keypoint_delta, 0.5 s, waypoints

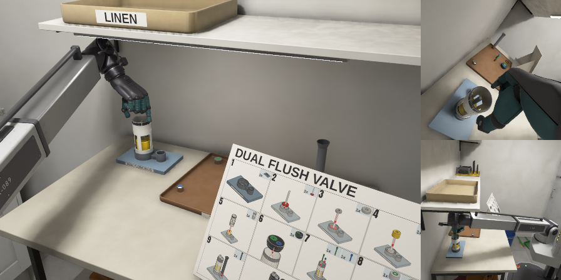R -235 495 1176, 1 100 0, 87 -1 -48, 43, tips 15 5 122, 15 90 122, 6 36 86, -8 31 77, -18 32 69. Base. Camera 661, -1 44 90, 100 1 0

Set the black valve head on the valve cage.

R520516405499501508500501492t500500500i500500500m500500501r500500501l500501502 B500500500
